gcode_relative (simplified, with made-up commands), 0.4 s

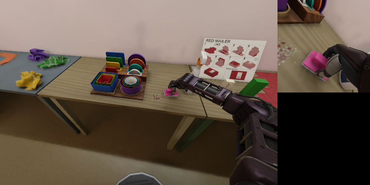R 610 -291 29, 5 0 -100, 100 -8 5, 46, tips 13 10 105, 18 69 105, 3 69 105, -11 69 102, -23 71 91. Base. Head -6 45. Camera 132 -11 519, 70 -7 -71, -11 -99 0

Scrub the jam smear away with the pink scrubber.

G91 G1 X0.0 Y0.0 Z0.0 A0.0 B0.0 C0.0 S35.9
M100 (thumb) -0.3 5.5 0.0
M100 (index) 0.0 -4.9 0.0
M100 (middle) 0.1 -5.3 0.1
M100 (ring) 0.0 -5.0 0.0
M100 (little) -0.1 -6.2 0.0
